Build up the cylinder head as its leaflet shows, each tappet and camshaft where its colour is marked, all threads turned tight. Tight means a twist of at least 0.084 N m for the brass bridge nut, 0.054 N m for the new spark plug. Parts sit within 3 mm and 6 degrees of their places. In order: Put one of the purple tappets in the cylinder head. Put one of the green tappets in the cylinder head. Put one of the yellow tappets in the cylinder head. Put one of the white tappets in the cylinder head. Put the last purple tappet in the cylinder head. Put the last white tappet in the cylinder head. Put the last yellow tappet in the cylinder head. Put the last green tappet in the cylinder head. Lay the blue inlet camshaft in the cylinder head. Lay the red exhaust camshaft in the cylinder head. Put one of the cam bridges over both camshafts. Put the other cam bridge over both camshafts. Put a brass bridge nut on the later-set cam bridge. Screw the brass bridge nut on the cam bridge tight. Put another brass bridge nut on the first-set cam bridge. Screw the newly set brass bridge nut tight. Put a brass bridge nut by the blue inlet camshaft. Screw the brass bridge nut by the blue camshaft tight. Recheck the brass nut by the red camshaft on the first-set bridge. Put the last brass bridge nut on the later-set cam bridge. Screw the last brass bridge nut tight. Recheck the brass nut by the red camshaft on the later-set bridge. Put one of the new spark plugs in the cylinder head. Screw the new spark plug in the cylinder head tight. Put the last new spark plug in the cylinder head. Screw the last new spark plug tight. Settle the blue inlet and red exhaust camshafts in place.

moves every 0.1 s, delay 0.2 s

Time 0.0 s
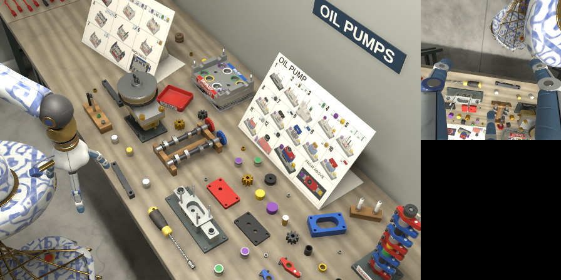C548 R421744430501600500477501597142t500418647i571541647m429541647e348648447

hold
R500497500
R500490500e500491500
R500482500e500482500
R500477500e500478500
R500475500e499479500
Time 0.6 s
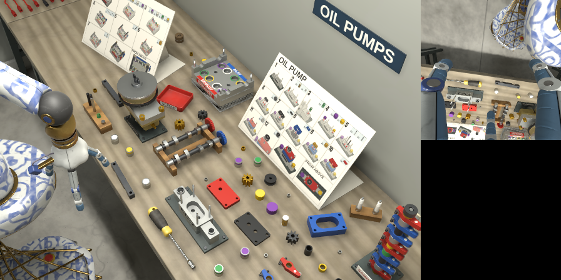C548 R421740430501600500477501597142t500418647i571541647m429541647e347647447

R500477500e499480500
R500480500e500481500
R500484500e502481500
R500491500e503484499
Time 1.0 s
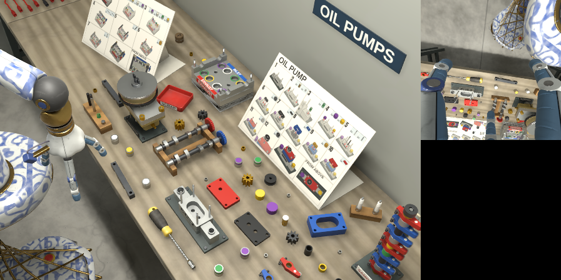C548 R421730430501600500477501597142t500418647i571541647m429541647e347637447

R500498500
hold
hold
hold
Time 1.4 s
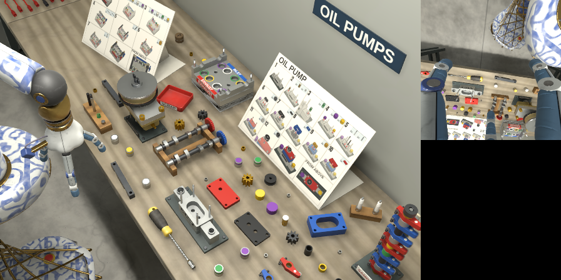C548 R421727430501600500477500597142t500418647i571541647m429541647e348631447

R506498496500501500500
R513496491500503500500
R522494485500509500500
R529492480500517500500
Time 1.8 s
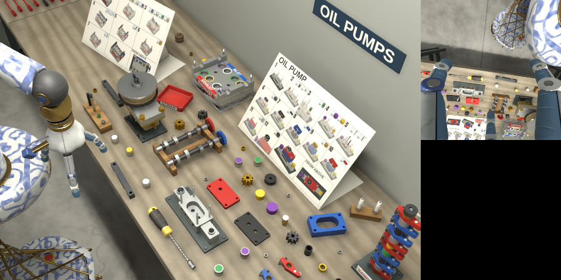C548 R423726429501600500478500598142t500418647i571541647m429541647e349631447

R535491476500528500500
R539490474500537500500
R541491473500541500500
R540494473500541500500
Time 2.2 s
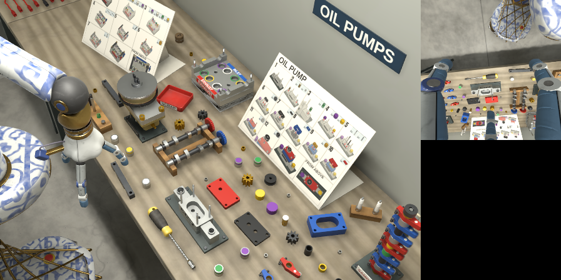C548 R436723419500600500512500599142t500418647i571541647m429541647e361632443

R538497474499535500500
R534501477499526499500
R525507484499517499500
R516510490500508499500
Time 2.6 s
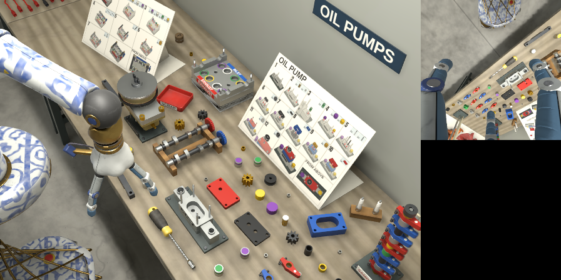C548 R454721407499600500563500577142t500418647i571541647m429541647e379637437

R508509495500503499500
R502506498
hold
hold
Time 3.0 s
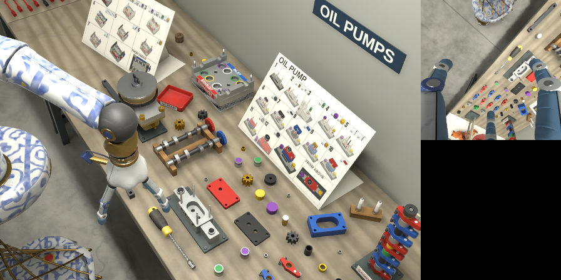C548 R460725403500600500573500569142t500418647i571541647m429541647e387642434

R500500500
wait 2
B504501504
B510502510
B517503517
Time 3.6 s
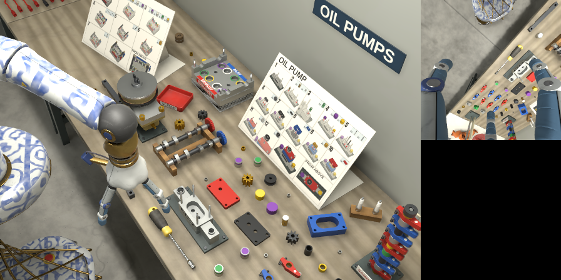C548 R460725403500600500572500569142t500418647i571541647m429541647e387642434

B524505523
B530506528
B535507532
B538509536
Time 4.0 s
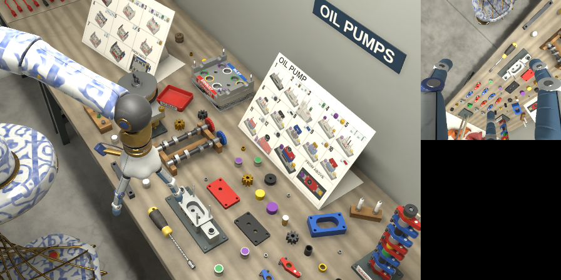C548 R468725412500600500569500573142t500418647i571541647m429541647e394642440

B540510539
B541509540
B541509540
B540509538
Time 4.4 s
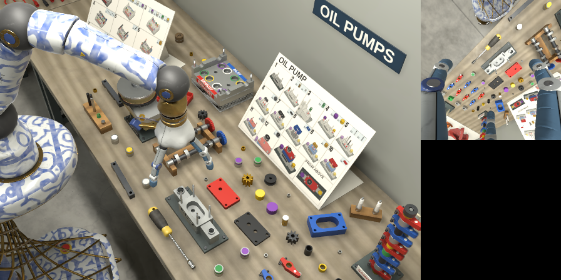C548 R486725436500600500561500580142t500418647i571541647m429541647e409642454

B538508536
B534507532
B529506528
B523505522
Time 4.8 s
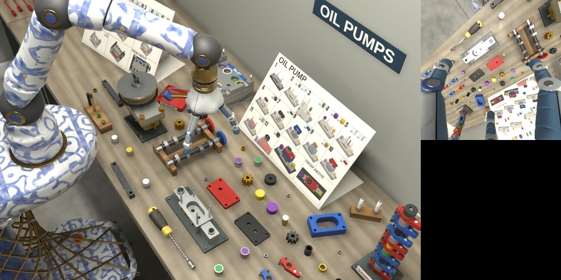C548 R502725462500600500551500586142t500418647i571541647m429541647e423642472

B516504516
B509502509
hold
hold
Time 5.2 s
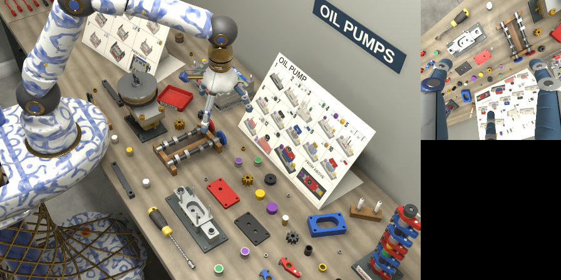C548 R510725479500600500544500590142t500418647i571541647m429541647e431642483

hold
hold
hold
hold
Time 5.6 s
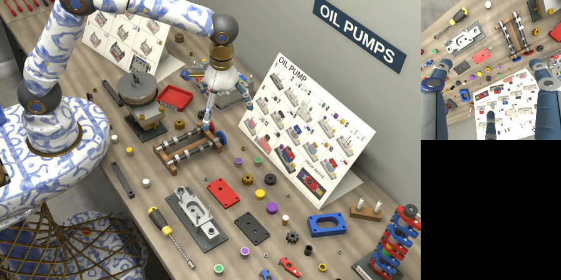C548 R510725480500600500544500590142t500418647i571541647m429541647e431642484

hold
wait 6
R501503494t500502500i499499500m501499500
R503507487t500507500i494497500m506497500
R506513479500502500500t500512500i490494500m510494500
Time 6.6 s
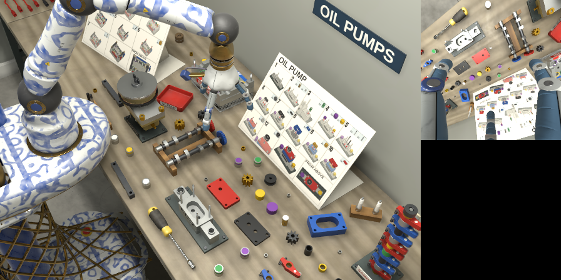C548 R510725480500600500544500590142t500418647i571541647m429541647e431642484

R508518470500504499500t500511500i490495500m510494500
R509523461501507499500t500509500i491495500m509495500
R511527455501509498500t500506500i491495500m509495500
R512529453501512498500t500505500i491494500m509495500
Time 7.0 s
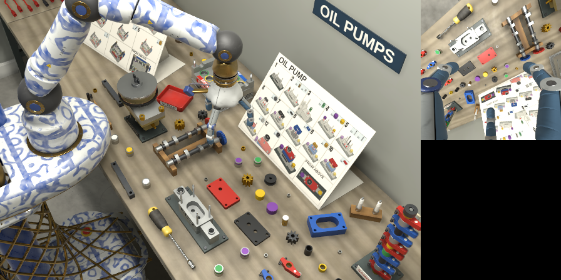C548 R513732469500600500548499588123t500430647i560535647m440535647e435644481

R512530453501515498500t500505500i491494500m509495500
R512531453501516497500t500506500i491495500m509495500
R511532453502516497500t500507500i491495500m509495500
R511532454502516497500t500508500i490495500m510494500
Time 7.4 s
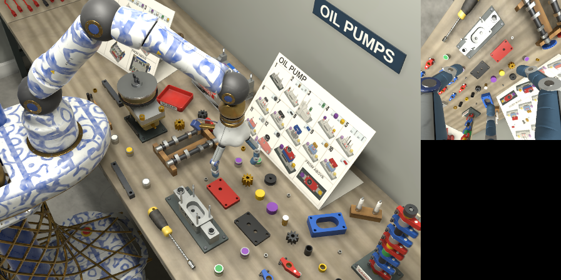C548 R518745448503600502564496577103t500437647i550529647m450529647e444651473

R511533455501516498500t500508500i490494500m510494500
R511535456501514498500t500508500i490494500m510494500
R511536458501512498500t500508500i490494500m510494500
R509535465501509498500t500508500i489494500m511494500
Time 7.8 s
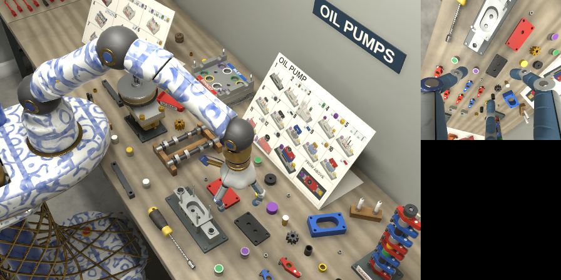C548 R523760427506600504580493559080t500447647i539523647m461523647e453662462

R507533473501506498500t500511500i489494500m511494500
R504526483500504499500t500512500i495497500m505497500
R502519492t500513499i496497499m504497499
R501512497t500512499
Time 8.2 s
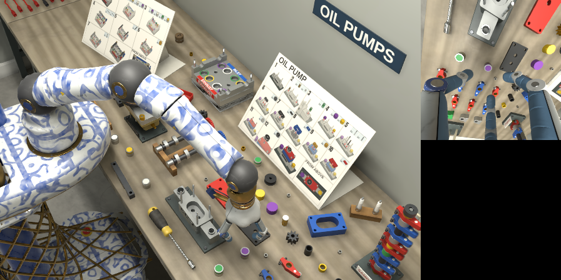C548 R526775413508599505587490549054t500458647i527516647m473516647e459677452

R501506499t500507498i489494496m511494496
R501502500t500501500i499500500m501500500
Rt500502500i497499500m503499500
Rt500511497i490494496m510494496
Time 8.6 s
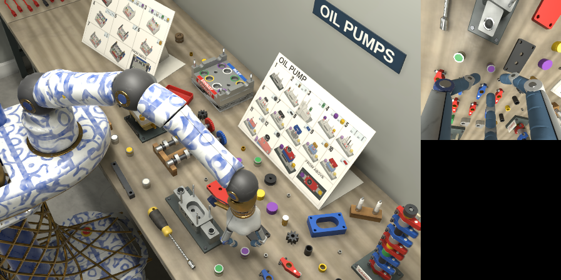C548 R527780411509600505587490548036t500470646i521512645m479512645e460681450

Rt500501501i503501501m497501501
Rt500499501m496502501
hold
hold
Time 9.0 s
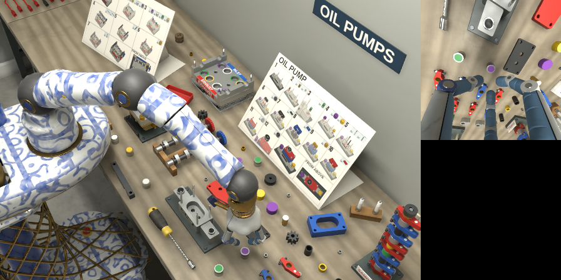C548 R527780411509599505587490548028t500475645i518510645m482510645e460681450

hold
R499506500
R499512500
R500519500
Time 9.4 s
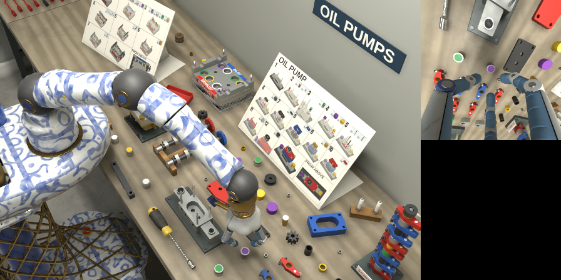C548 R527780411509599505587490548039t500472647i524514647m476513646e460681450

R500524500
R500527500
R500527500
R499523500
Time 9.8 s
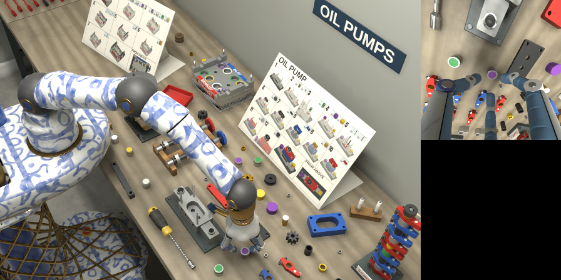C548 R526790412509600505587490548039t500472647i524514647m476513646e462686449

R499518500
R500511500
R500506500
R500502500
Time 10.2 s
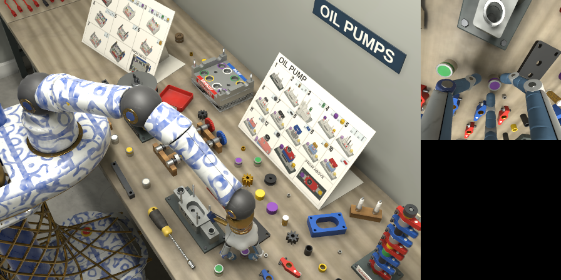C548 R526799412509600505587490548039t500472647i524514647m476513646e464692447

hold
R500500500
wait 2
Rt500509500i494497500m506497500
Rt500506502m506497500
Rt500507502i493497500
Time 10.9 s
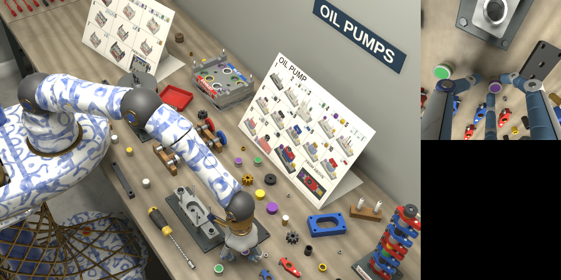C548 R526800412509599505587490548039t500472647i524514647m476513646e464693447

Rt500509500i496498500m504498500
Rt500510498i494497499m505497500
Ri492496499m506497500
Rt500504499m507498500
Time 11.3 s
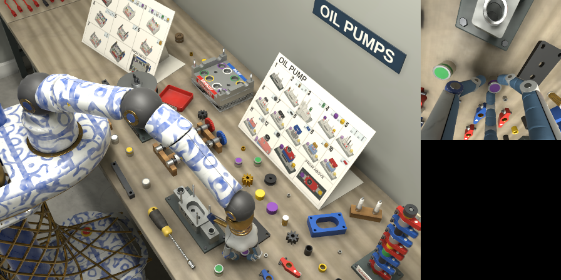C548 R526800412509599505587490548025t500482648i519511647m481511647e464693447

Ri490497497m509498499
Rt500502500i489497496m511498497
Rt500503500i489498496m511498496
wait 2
R500494500
R500485502
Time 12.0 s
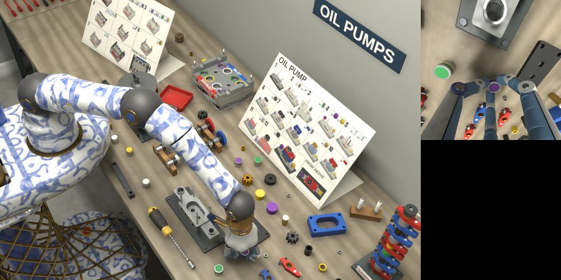C548 R526800412509599505587490548019t500488647i518510648m482510649e464693447

R499475510500501500500
R498469520500502500500
R497468535500504500500
R496470546500507501500
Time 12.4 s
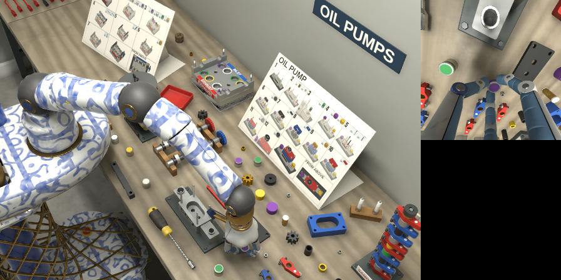C548 R526794413509599505587490547020t500488648i518510648m481510649e463688449

R495473552501510502500
R495476555501512501500
R494479557500514501500e492474544
R494481558500516502500
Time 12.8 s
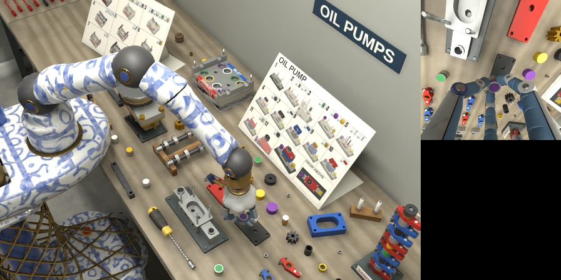C548 R525781432509599504592490538019t500488648i518510648m481510649e460672462

R495483558500518502500
R495484557500520502500
R495485557500520501500
R496486558500521501500
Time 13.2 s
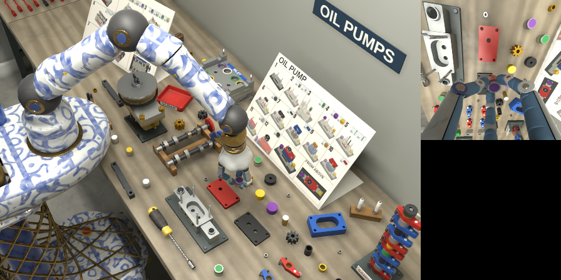C548 R522772457509600501599491515019t500488648i518510648m481510649e455662481

R495487558501522501500
R495488558500522501500
R495489557500522501500
R495489558500522500500
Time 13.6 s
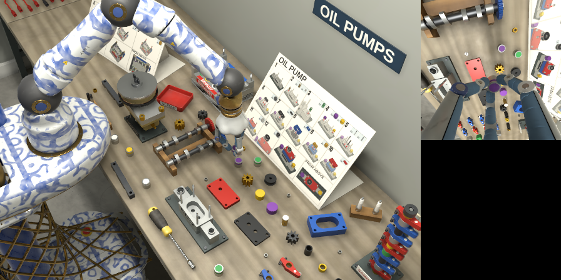C548 R521766483508600499598492482019t500488648i518510648m481510649e449657498

R495490558500522500500
R495491559500521500500
R495492559499520500500
R495493558499518500500
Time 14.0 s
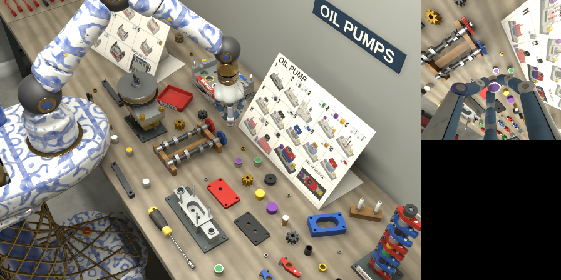C548 R518761509507600496587492451019t500488648i518510648m481510649e443657513

R495495559500517499500
R495497560500516499500e491518530
R495499559500513499500e494522529
R495502557500510499500
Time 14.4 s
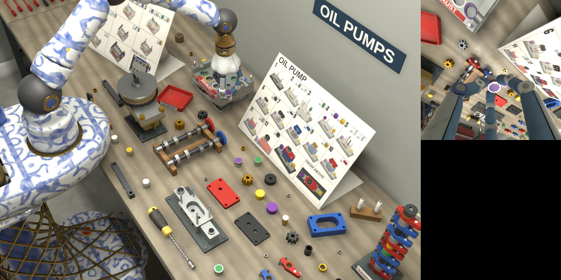C548 R516758536506600494569491428019t500488648i518510648m481510649e438663527

R495507552500507500500
R496512544500505500500
R498516529
R499516516501501500500
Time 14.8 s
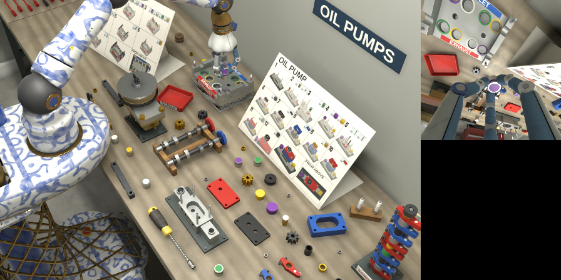C548 R514759561506599492557490418019t500488648i518510648m481510649e437673539

R500512506
R500506501
R500503500
R500500500
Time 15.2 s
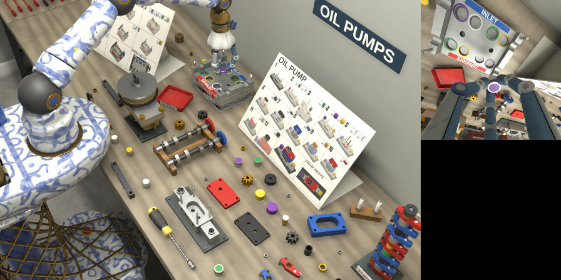C548 R513765570505600492554490417019t500488648i518510648m481510649e438681542

hold
hold
hold
R500505500
R500510501501500500500
